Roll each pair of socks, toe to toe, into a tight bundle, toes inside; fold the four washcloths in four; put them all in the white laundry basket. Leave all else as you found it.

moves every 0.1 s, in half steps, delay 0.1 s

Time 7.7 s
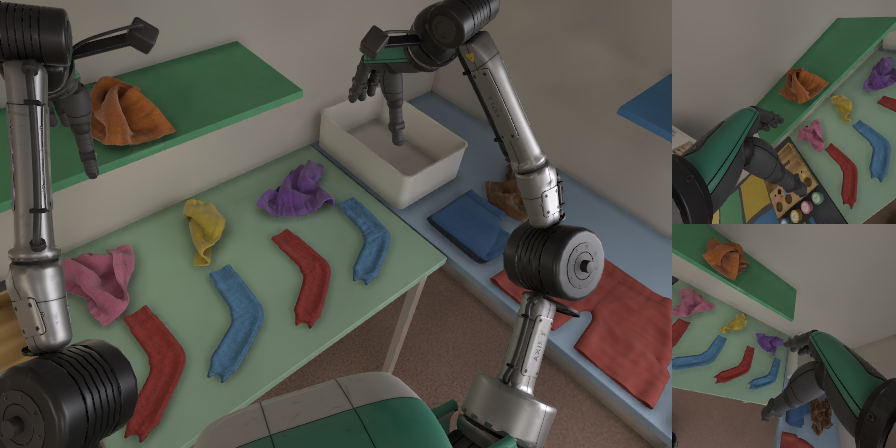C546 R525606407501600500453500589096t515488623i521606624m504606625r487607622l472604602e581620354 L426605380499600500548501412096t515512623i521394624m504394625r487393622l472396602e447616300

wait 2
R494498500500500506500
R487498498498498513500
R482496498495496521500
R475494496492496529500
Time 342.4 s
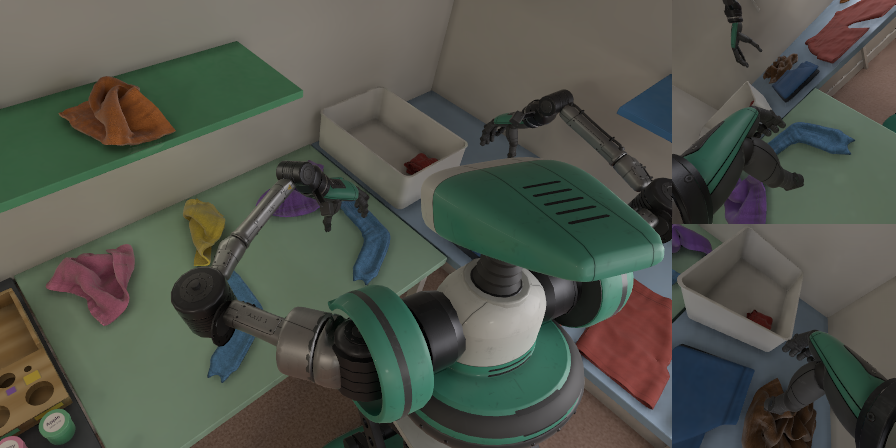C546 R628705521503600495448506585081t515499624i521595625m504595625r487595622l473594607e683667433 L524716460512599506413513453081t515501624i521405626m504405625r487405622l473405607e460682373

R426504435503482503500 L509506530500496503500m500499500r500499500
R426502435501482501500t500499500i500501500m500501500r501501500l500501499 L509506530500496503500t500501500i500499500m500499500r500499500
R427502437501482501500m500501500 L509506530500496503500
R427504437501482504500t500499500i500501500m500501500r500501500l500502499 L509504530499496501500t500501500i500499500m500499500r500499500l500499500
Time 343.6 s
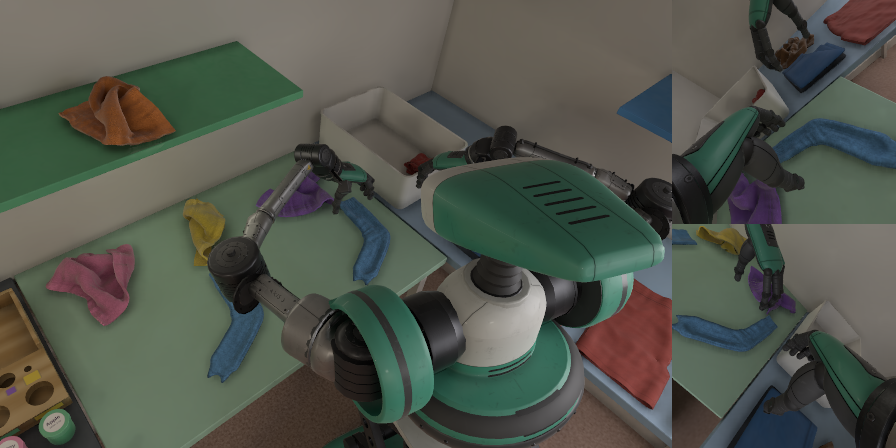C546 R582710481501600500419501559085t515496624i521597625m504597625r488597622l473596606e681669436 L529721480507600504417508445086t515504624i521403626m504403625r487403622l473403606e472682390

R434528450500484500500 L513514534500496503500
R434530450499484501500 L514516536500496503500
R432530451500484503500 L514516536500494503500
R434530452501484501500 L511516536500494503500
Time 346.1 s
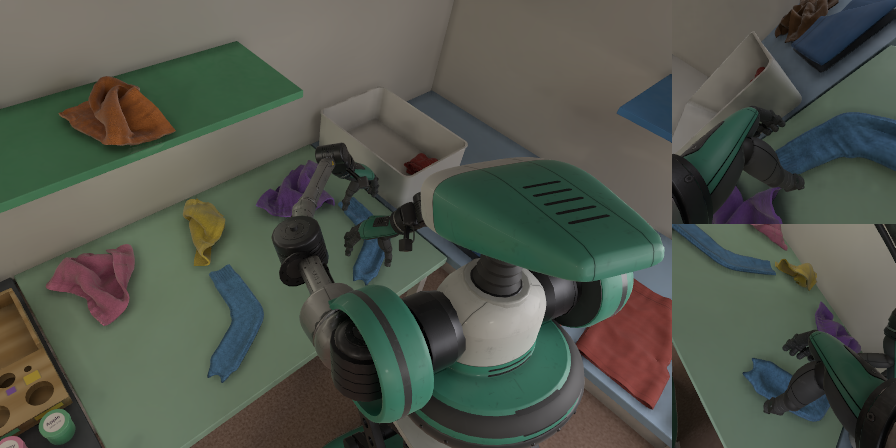C546 R541739452500600500406500533085t515496624i521597625m504597625r488597622l473596606e649689454 L537739501500600500422500438086t515504624i521403626m504403625r487403622l473403606e499684408

R501534501 L500532500
R501542501 L501540499
R501538501 L501536499
R500526500 L499526499
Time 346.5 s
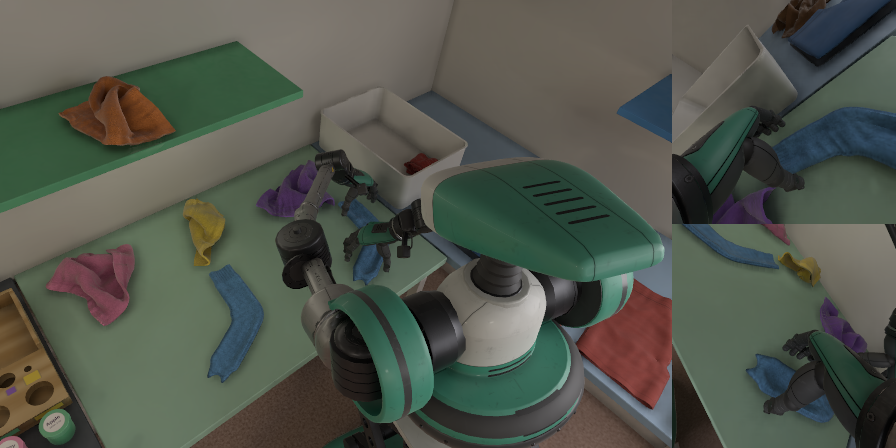C546 R542746452500600500406500533085t515496624i521597625m504597625r488597622l473596606e649692453 L537746501500600500422500438086t515504624i521403626m504403625r487403622l473403606e501686408

R500516500 L499514499
R500508500 L500510500
R500508500 L500508500
hold
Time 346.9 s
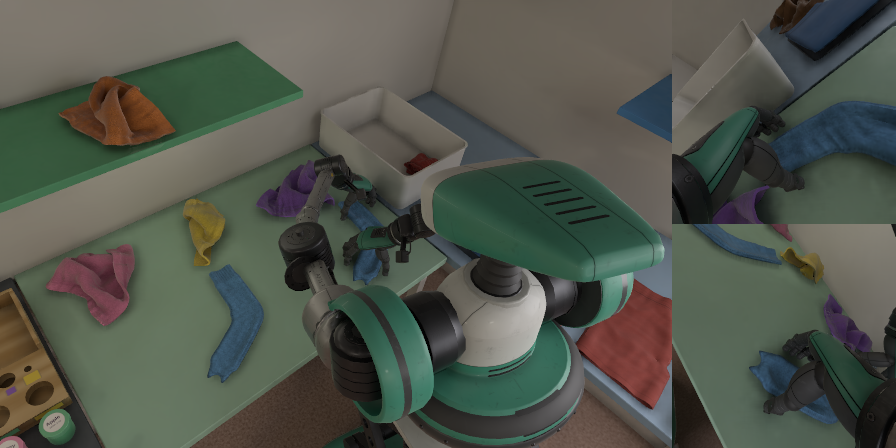C546 R542750452500600500406500533085t515496624i521597625m504597625r488597622l473596606e649693453 L536749501500600500422500438086t515504624i521403626m504403625r487403622l473403606e502688408

L500500500
hold
Rm500501501
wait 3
Rm500502500 L500500500
Rt500503500i500497500m500499500r500499500l499500500 Lt500497500i500502500m500502500r500502500l500501500
Rt500504501r500498500 Lt500496501i500501500m500501500
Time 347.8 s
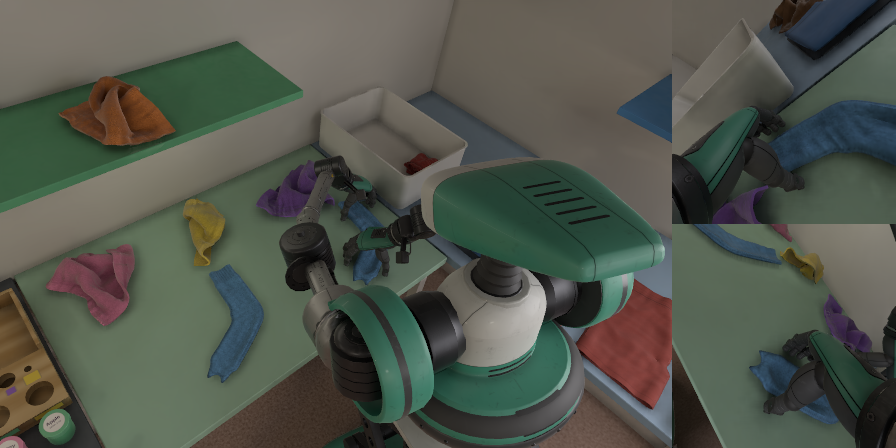C546 R542750452500600500406500533085t515496624i521597625m504597626r488597622l473596606e649694452 L537749501500600500422500438086t515504624i521403626m504403625r487403622l473403606e503688408

Rt500509501i500495501m500497500 Lt500491501i500504501m500502500
R501500499t500514501i499493501m500495500 Lt500499500i499500500m500501500
Rt500509501i500496501m500496500r500497500l500499500 L500500500t500495500i500502500m500502500r500503500l499499500
Rt500508500i500496500m500496500 Lt500502499i500499499m500502500r500502500
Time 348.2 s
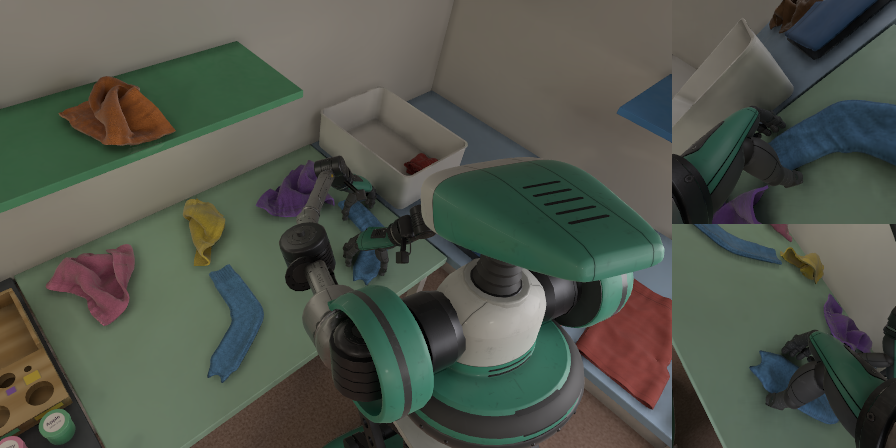C546 R542750452500600500406500533069t515508626i521590626m504594625r488596622l472594607e649694452 L536750501500600500422500438078t515498625i521405626m504405625r487405622l473408608e503688408

R500500500t501507499i500496500m500496500r500493500l500496501 Lt500502500i501500500m500501500r500502500
Lt500496500i500502500m500502500r500501500
Rt500507499i500494500m500495500r500493500l499497500 Lt500498500i500502500m500502500r500502500l500502501
Rt500504499i500493499m500493500r500492500l499496500 Lt500497500i500504500m500504500r500503500
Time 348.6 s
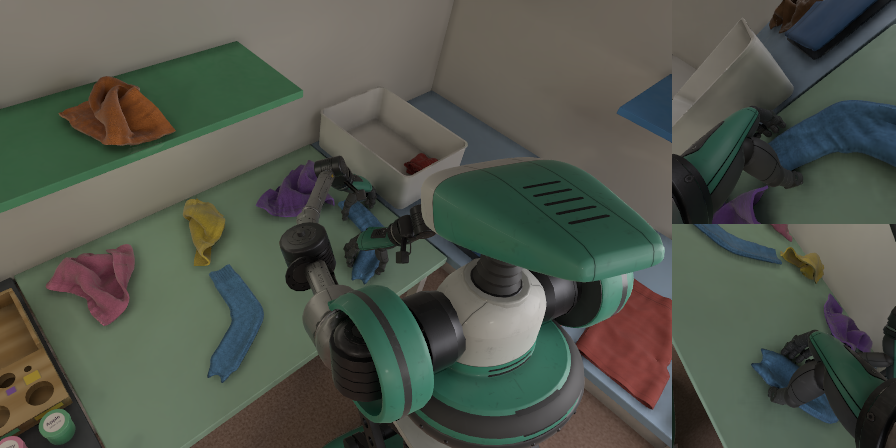C546 R542750452500600500406500533057t516516625i521587626m504590625r488589622l473587610e649694452 L536750501500600500422500438075t515497625i521406626m504407625r487407622l472407608e503688408

Rt500501499r500492500l499496499 Lt500502500i500501500m500501500r500503500
Ri500495499m500494499r500492500l499496498 Lt500496500i500502500m500501500
Ri500497500m500494500r500493500l500495498 Lt500500499m500502500
L500500500t500498500m500501500
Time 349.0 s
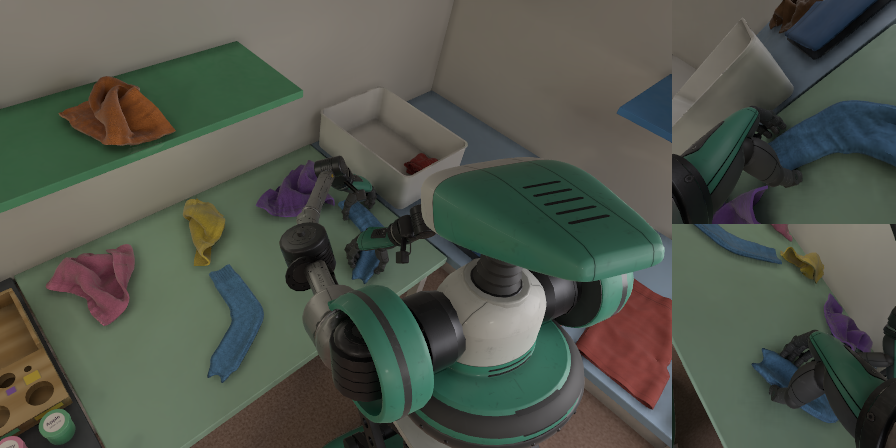C546 R542750452500600500406500533048t516518624i521580625m504582625r488579622l473579610e649694452 L537750501500600500422500438070t515495625i521409626m504409625r487410622l472409609e503688408

R500500500r500496500l500497500 Lt500493500i500505500m500504500
Ri500498500 Lt500501500i500501500m500501500
R500502500m500499500r500498500l500498500
Lm500499500
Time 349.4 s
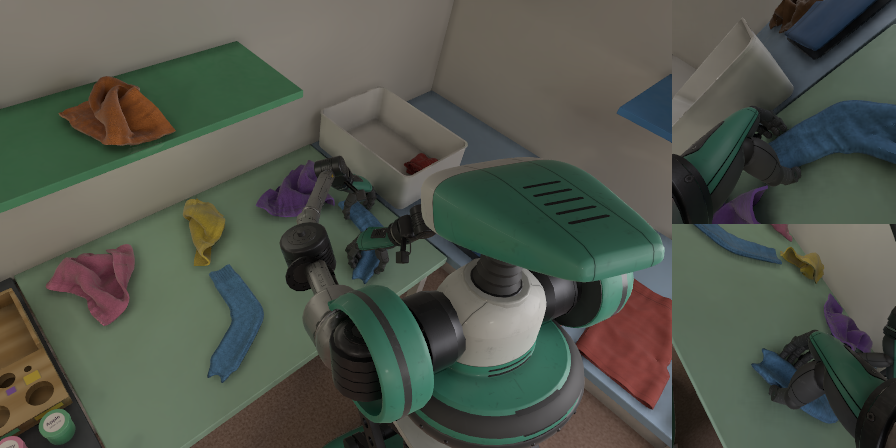C546 R542750452500600500406500533046t516518624i521578625m504579625r488574622l473576609e649694452 L537750501500600500422500438065t515492625i521412626m504412625r487410622l472409609e503688408

Rt499499500l500499500 Lt500499500i500502500m500502500r500502500l500502501
R501500499t499497501i500501500m500501500r500502500l500503501 Lt500495500i500502500m500501500r500506500l500506501
Rt499493501i500505500m500505500r500509500l500506501 L500500500t500498500m500502500r500502500l500502500
Rt500491500i500508500m500508500r500512500l500512500 Lt500497500i500501500
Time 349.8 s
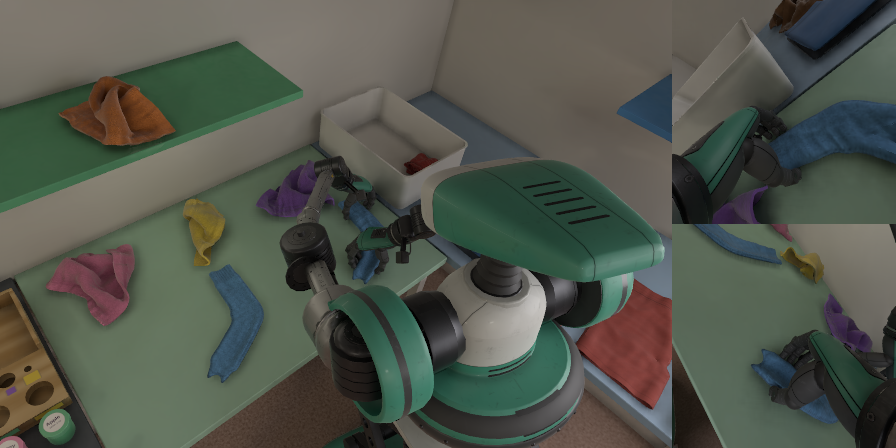C546 R542750452500600500406500533048t515516624i521579625m504579625r488575622l472577610e649694452 L537750501500600500422500438064t515492624i521413626m504413625r487414622l473413610e503688408

Rt500493500i500508500m500507500r500511499l501508500 Lt500501500r500499500l500498500
Ri500506500m500506500
Rl500503499
Ri500501500 L500500500t500501500
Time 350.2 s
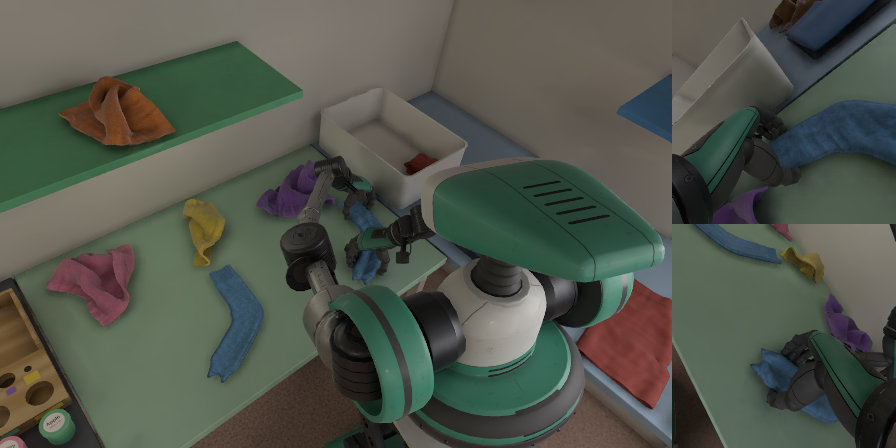C546 R542750452500600500406500533064t515507625i521587625m504586625r488587621l473587610e649694452 L537750501500600500422500438064t515492624i521413626m504413625r487413622l472411609e503688408

Rt500502500i500497500m500498501r500497500l499501499 Lt500498500i500502500m500503500r500502500l500501500
Rt500504500i500499500m500499500l499500499 Lt500497500i500501500m500501500r500505500l500505500
Rt501508500i500497500m500498500 Lt500492500i500503500m500502500r500505500
R500502500t501513499i500494500m500496500l499502499 Lt500499500i500501500r500502500l500501499
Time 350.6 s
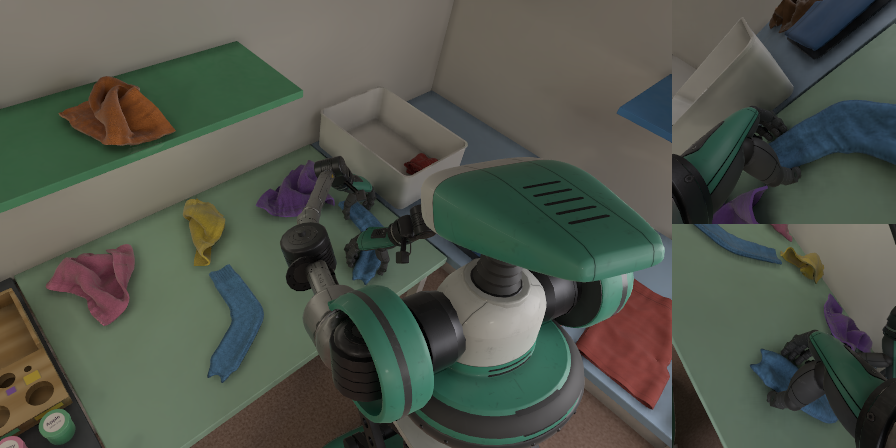C546 R542750452500600500406500533061t515510625i521586625m504586625r488585621l473584611e649694452 L537750501500600500422500438060t515490624i521414626m504415625r487416622l473415610e503688408

Rt501514499i500492500m500495500 Lt500495500i500503500m500503500r500504500l500503500
Rt499495500i500499500m500498500 L500500497t500491499i500506499m500504499r500504500l500504500
Ri500503500 Lt500493500i500504500m500503500
L500500500i500503500m500503500r500504500l500504500
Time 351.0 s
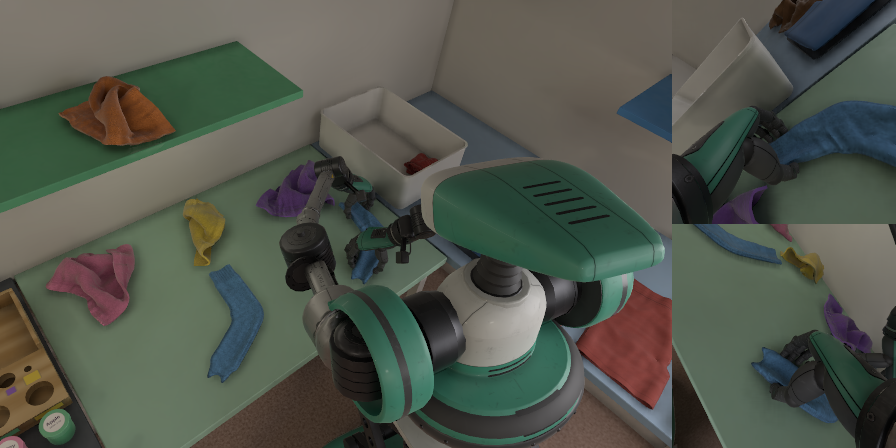C546 R542750452500600500406500533049t515517624i521581625m504583625r488584621l473583611e649694452 L536750501500600500422500438048t515482624i521419625m504418625r487421622l472419609e503688408

Ri500504500 L501500501i500502500m500504500r500505500l500504500
R500500500m500501501 Lr500505500l500504500
Li500502500m500503500r500504500l500503500
Ll500503500
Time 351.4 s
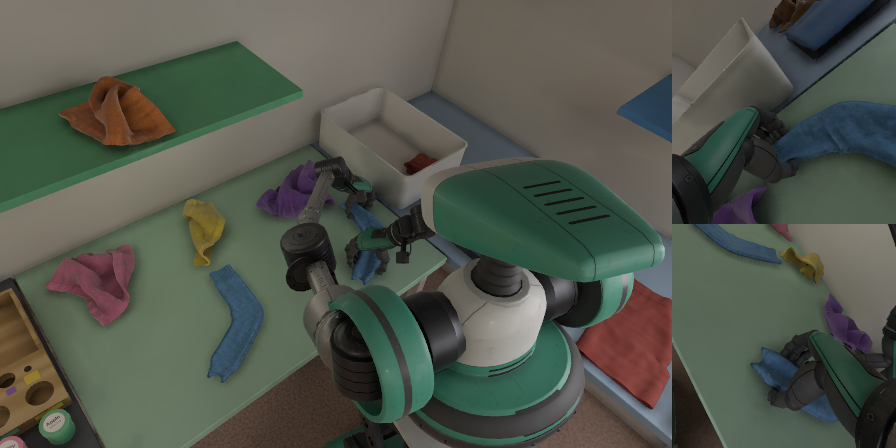C546 R542750452500600500406500533058t514510624i521585625m504583625r488584621l473583611e649694452 L537750501500600500422500438044t515481624i521422625m504422625r487426622l472424609e503688408

Ri500499500 Li500501500r500502500
Li500501500m500501500l500502500
L500502500
Li500501500m500501500r500501500
L500500500l500501500
Rm500502500 Lm500501500
Rt501502500i500497500m500499500r500497500l499505498
Rt501504500i500498500r500494500l499499498 Lt500502500i500499500m500499500r500498500l500498500
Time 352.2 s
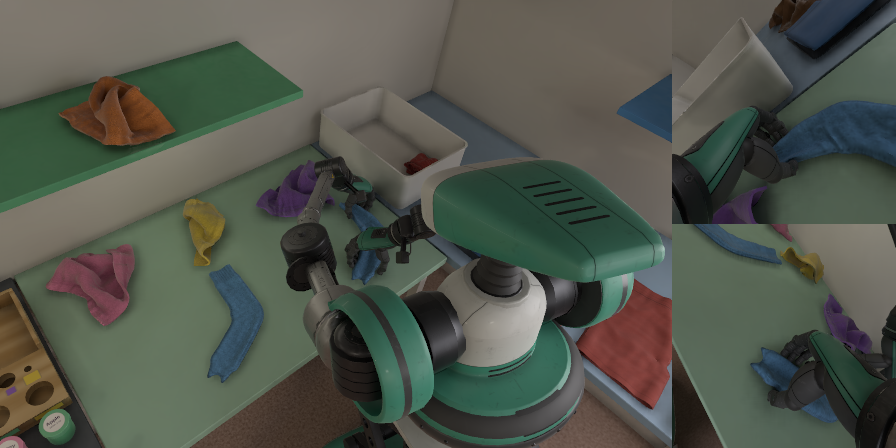C546 R542750452500600500406500533058t515510624i521584625m504583625r488584621l473583611e649694452 L537750501500600500422500438041t515481624i521424625m504425625r488429622l472428609e503688408

Rt501509500i500496500m500497500l499497498 Lt500505500i500497500m500496500r500493500l500493500
Rt501514499i500494500m500495500r500496500l500495499 Lt500506500i500496500m500494500r500490500l500489500
Rt500498500i500499500m500498500r500502500l500502499 Lt500506500i500496500l501492500
Lt500505500l500496500
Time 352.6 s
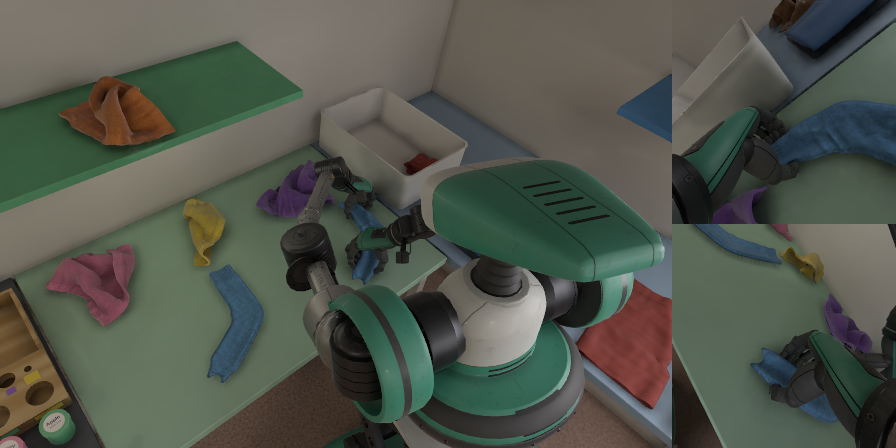C546 R542750452500600500406500533043t516521624i521579625m504580625r488578621l472580609e649694452 L537750501500600500422500438049t515485624i521421625m504420625r487421622l472419610e503688408

Ri500503500m500501500
Lr500499500
Rt500502500i500499500m500498500r500498500l500498500 Lt500498500i500503500m500503500r500502500l500501500
Rt500505500i500497500m500499500r500494500l500494500 Lt500494500m500501500r500505500l500505500
Rt500511499i500495500m500498500 Lt501488499i500505500m500502500
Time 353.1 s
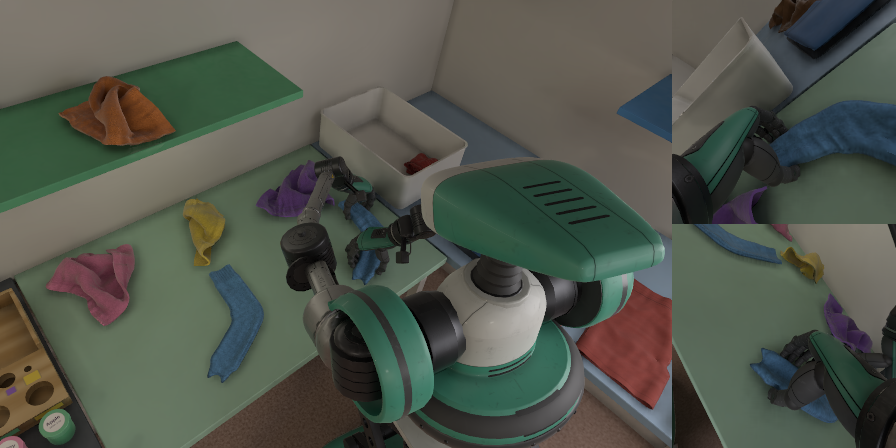C546 R542750452500600500406500533052t515513624i521581625m504580625r488581621l473583609e649694452 L537750501500600500422500438054t515488624i521419625m504419625r487419622l472417610e503688408

Rt501515498i500492499m500496499r500495500l500496500 Lt501483498i500507500m500503500r500504500l500504500
Rt499500500i500498500m500498500r499500500l500500501 Lt501486498i500507500m500504500r500504500l500504500
Rt500499500i500499500r500497500l500497500 L500500500t500489498i500507499m500506499r500505500l500505500
Rt500503500i500497500m500498500r500496500l500496500 Lt500496500m500505500r500506500l500506500
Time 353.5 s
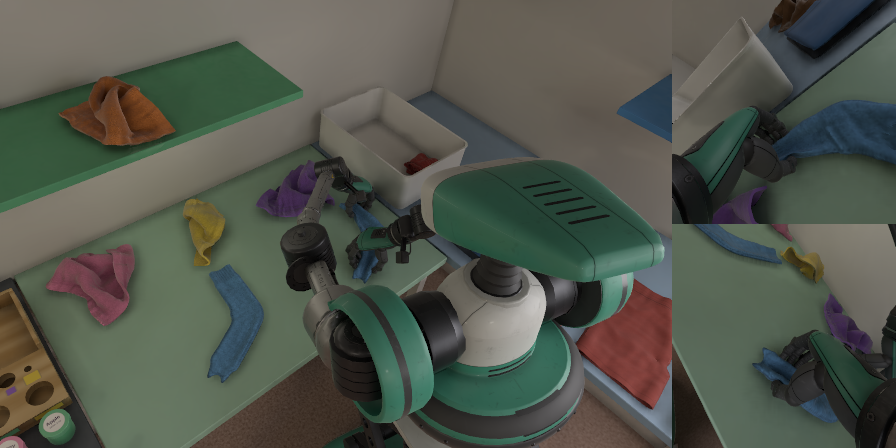C546 R542750452500600500406500533035t516525623i521574625m504577625r488575621l472577609e649694452 L537750501500600500422500438033t516473623i521427625m504423625r488425622l472423610e503688408

Lt499501501i500502500m500504500r500505500l500505500
Rt500503500i500498500l500498500 Lt499503501r500505500l500505500
Ri500499500m500499500r500497500l500497500 L500500500t499503501m500502500r500504500
R500502500m500499500 Ll501503500
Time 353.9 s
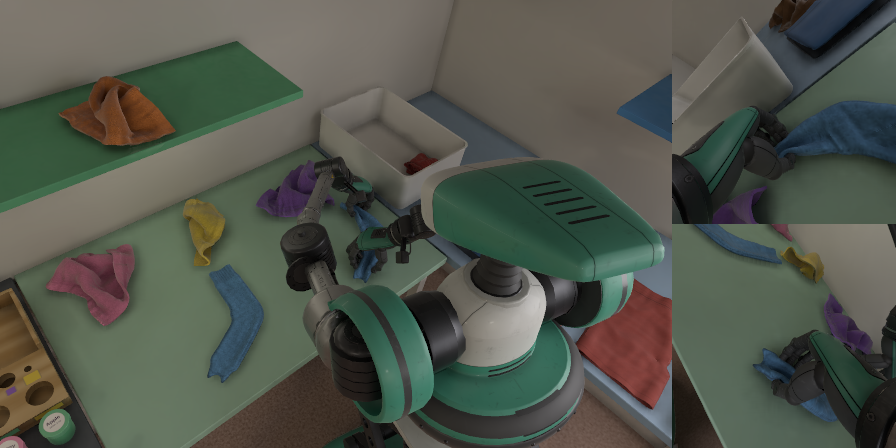C546 R542750452500600500406500533032t516527624i521572625m504575625r488571621l472573609e649694452 L537750501500600500422500438026t516470623i521431625m504428625r488431622l472430610e503688408

Rt500499500 Lt500502500r500502500
Rt500499500l500499500 Lm500501500l500502500
R501500499t500499500 Lt500502500r500501500
Rt500499500
Rt500498500r500501500l500501500 Lt500503501i500499500m500499500r500498500l500498500
R500502500t500497500i500501500m500499500r500503500l500503500 Lt500505501i500497500m500498500r500494500l500494500
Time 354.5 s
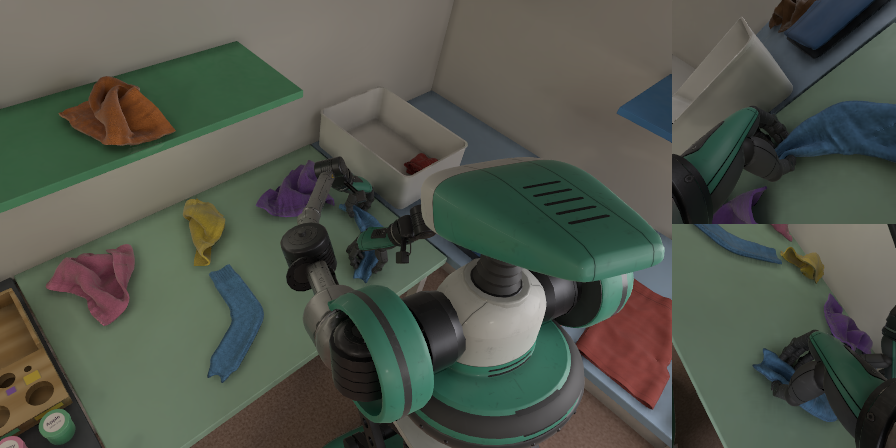C546 R542750452500600500406500533033t515525624i521572625m504574625r488569621l472571609e649694452 L537750501500600500422500438027t515473623i521431625m504430625r488435622l472433610e503688408

Rt500497501m500499501r500504500l500505500 Lt500506501m500497501r500492500l500492500
Rr500504500 Li500497500
R500500500 Lt500505500m500499500
Rt500502500i500499500m500498500r500498500l500498500 Lt500501500i500502500m500502499r500502500l500501500
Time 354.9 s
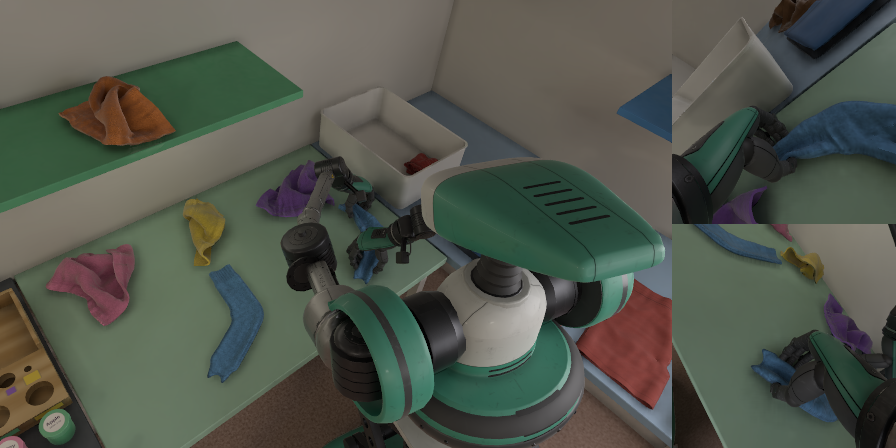C546 R542750452500600500406500533036t515521624i521572625m504573625r488573621l472575609e649694452 L537750501500600500422500438034t515477624i521428625m504428626r488427622l472426610e503688408

Rt500505499i500499500m500499500r500495500l500495500 Lt500495499i500501500r500506500l500505500
Rt500510498i500496500m500498499r500495500 Lt500489499i500504500m500503500
Rt501514497i500494499m500496499l500497500 Lt501484497i500505499m500503499
Rt501512497i500494499r500498500l500498500 Li500505499
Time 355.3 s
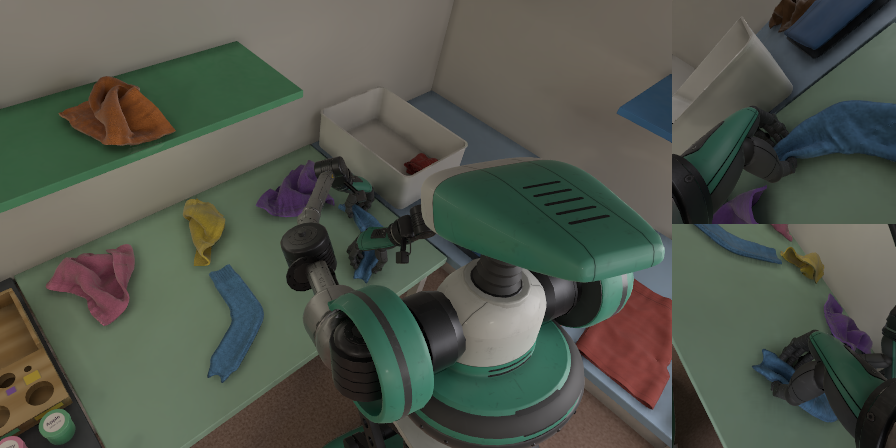C546 R542750452500600500406500533031t515526624i521571625m504572625r488569621l472571609e649694452 L536750501500600500422500438030t515474624i521429625m504429625r488432622l472429610e503688408

Rt501509498i500495499m500496500r500498500l500498500 Lt501491498i500505499m500504499r500502500l501503500
Rt500505499i500496500m500497500r500497500l500497500 Li500504500m500503500
R499500499m500497500r500497500l500497500 Lr500503500l500503500
Rr500497500l500497500 Lt499500500m500502500r500503500l500503500
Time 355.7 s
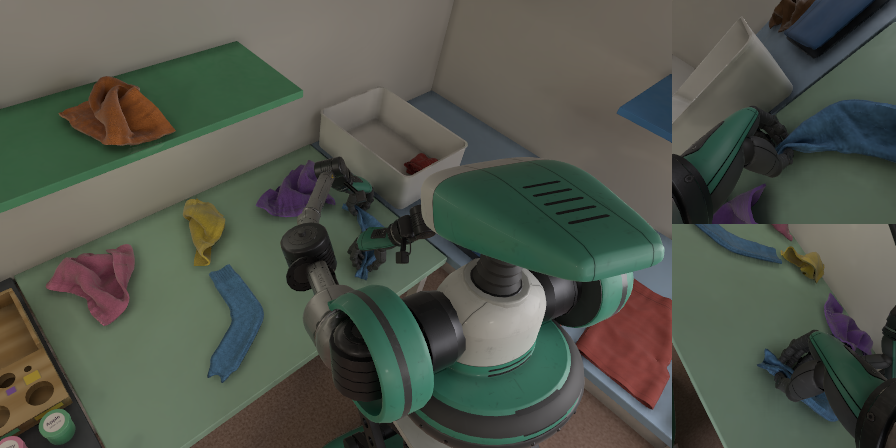C546 R542750452500600500406500533012t516538621i521565624m504568624r488567621l472569609e649694452 L537750501500600500422500438012t517461621i521435624m504434624r488434622l473432610e503688408

R500502500t500498501r500497500l501497500 Lt499503501r500503500
Rt500496502i500501501r500497500 Lt499504502i500499501m500501501l500503500
Rt499495502i500502501l500498500 Lt499505502i500498501r500502500
Rt499495502m500500501
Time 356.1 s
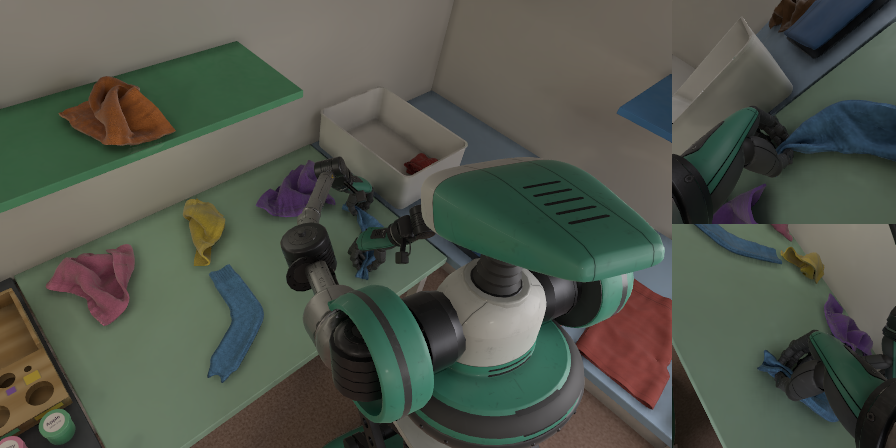C546 R541750452500600500406500533011t516538622i521563624m504566624r488563621l473565609e649694452 L537750501500600500422500438012t516463622i521436625m504435624r488437622l472435610e503688408

Rr500499500l500498500 L500502500r500502500l500502500
Rr500499500 Lt500501501
R500500500t500498500r500500501l501500500 Lt500502501r500500499l500500499
Rt500498501i500499501m500498501r500501500l500502500 L500500500i500502500m500502500r500498500l500498500
R500502500t500501500i501500500m500499500r500499500l500499500 Lt500499500i500501500m500501500r500501500l500501500
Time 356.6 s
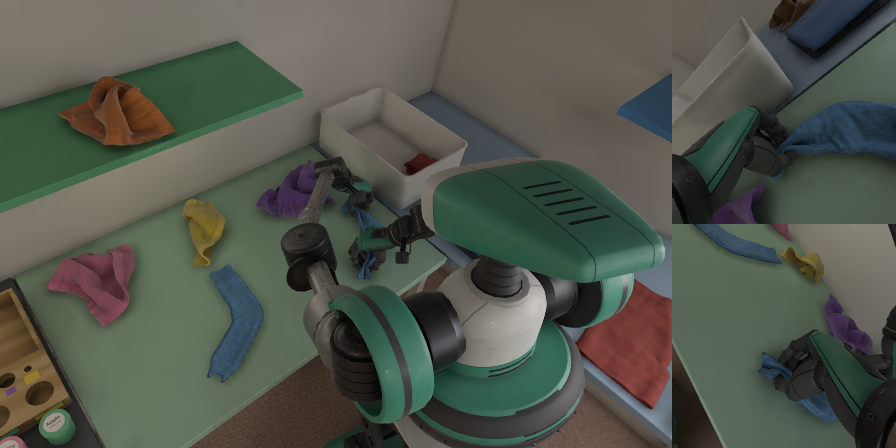C546 R542750452500600500406500533017t515533624i521564625m504566625r488562622l473563609e649694452 L537750501500600500422500438016t515466624i521435625m504435625r488439621l472438609e503688408

Rt501507498i500497499m500498499 Lt501493498i500504499m500502499
R501502499t501514496i500494498m500497498r500497500l500497500 Lt501488496i500506498m500503499r500503500
Rm500497499
hold
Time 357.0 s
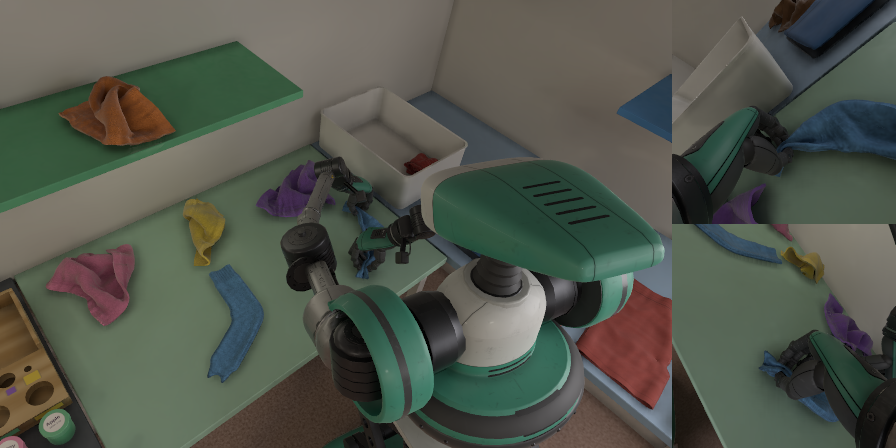C546 R542750452500600500406500533005t516541622i521560624m504563624r488560622l473562609e649694452 L537750501500600500422500438005t516459622i521440624m504438624r488441622l472439609e503688408

Ri500497499 Lt500495499
Rt500504499m500499500r500499500l500499500
R500500500 Li500504500m500501500l500501500
Rm500498500 Lt500495498i500504499m500502499r500501500
R500502500t501505498i499496499r500499500 Lt500495498i500505499m500502500l500502500
Rl500499500 Lt500494498m500503500r500502500
Rr500499500 Lm500502500
L500502500
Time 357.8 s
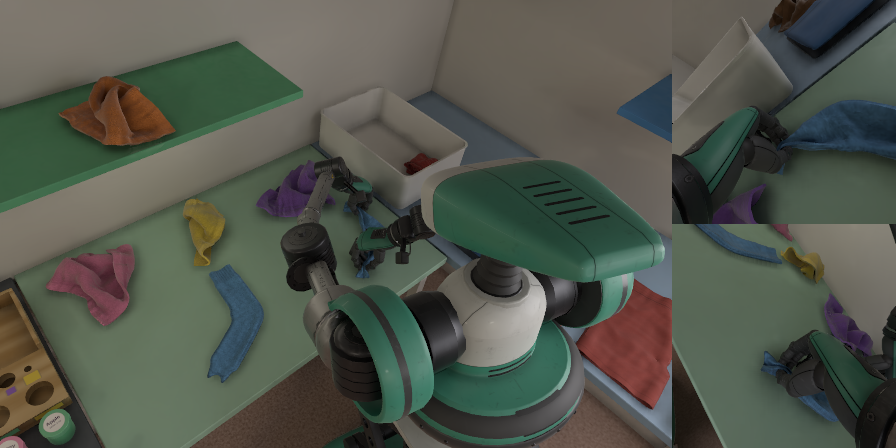C546 R542750452500600500406500533001t516543622i520559624m504560624r488558622l472559609e649694452 L537750501500600500422500438002t516458622i521440625m504440625r488443622l472441609e503688408

Lt500495499r500501500l500501500
Ri500496499 Lt500497499i500504499
L500500500t500496499
Lt500493497i499505498m500502499r500501500
Rm500499500r500499500 Li499506498
R500500500 Lm500503499
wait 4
R501490499i500495499 L499488499
R501476499 L499474499
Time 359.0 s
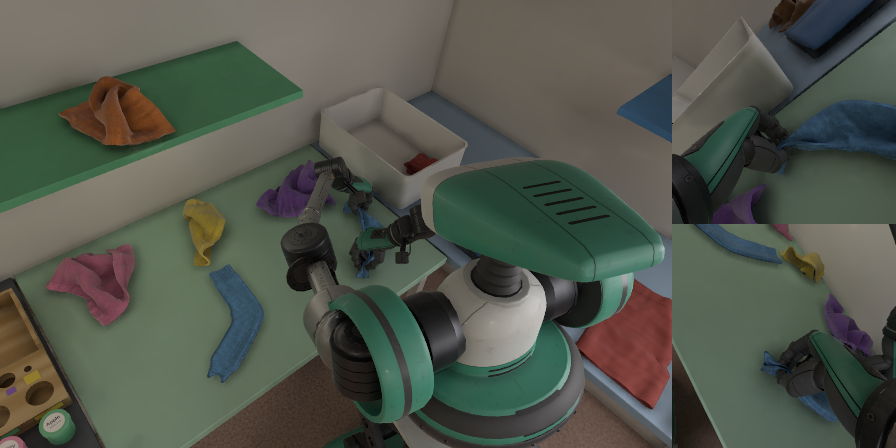C546 R542750452500600500406500533001t516543622i521559624m504560624r488557622l472559609e649694452 L537750501500600500422500438001t516458622i521441625m504441624r488445622l472442609e503688408

R496466496t501506498m500498499 L496466496
R492462491l500499500 L493462490
R485454484 L486454483
R478448477r500499500 L478448477
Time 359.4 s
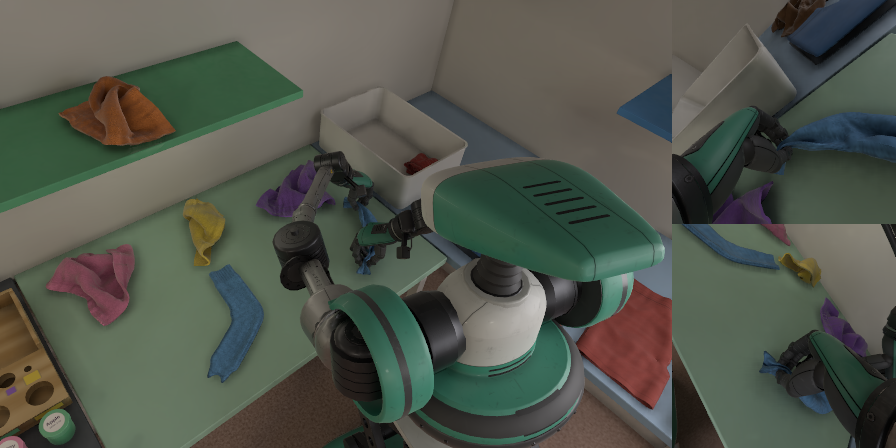C546 R541744451500600500406500533001t516543622i521559625m504559624r488557622l472559609e648692453 L536744500500600500422500438001t516458622i521441625m504441624r488445622l472442609e498686407

R471448469 L471448469
R464452465 L464452465
R460462460 L460462460
R458476457e442500514 L455476457
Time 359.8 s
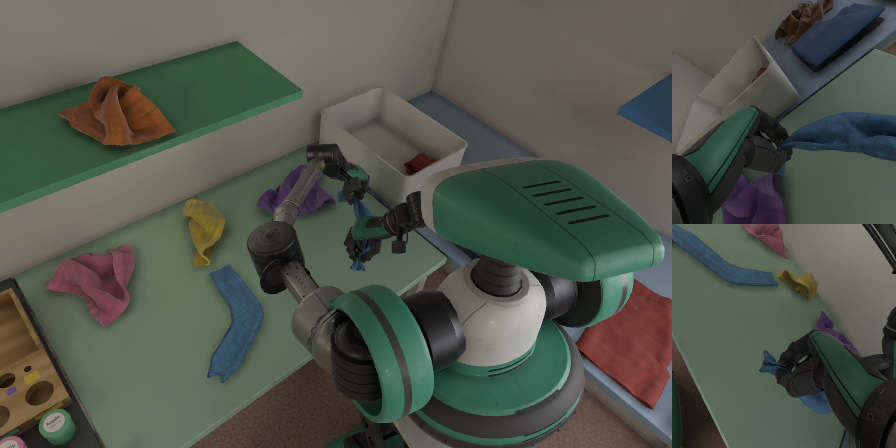C546 R535733445500600500406500533001t516543622i521559625m504559624r488556622l472558609e641691456 L530733494500600501422500438001t516458622i521441625m504441624r488445622l472442609e486683402

R453486456e436502511 L453486456
R452492454 L452494454
R451496453 L451496453
R451496453 L451496453
